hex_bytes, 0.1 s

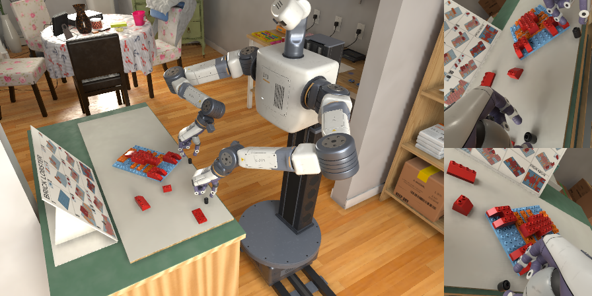R -141 828 1115, 0 100 0, -99 0 -11, 16, tips 15 25 125, 16 69 126, 6 44 74, -10 41 66, -21 39 59. L -65 833 885, 0 100 0, 96 0 -28, 16, tips 15 -25 125, 16 -69 125, 6 -43 74, -10 -40 66, -21 -39 60. Base. Camera 888, 0 58 81, 100 1 0

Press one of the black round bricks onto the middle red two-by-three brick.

7F0806866800800800D3D800800800800800800800800800800800800800800800800800800800800800D44800800800800800800800800800800800800800800800800800800
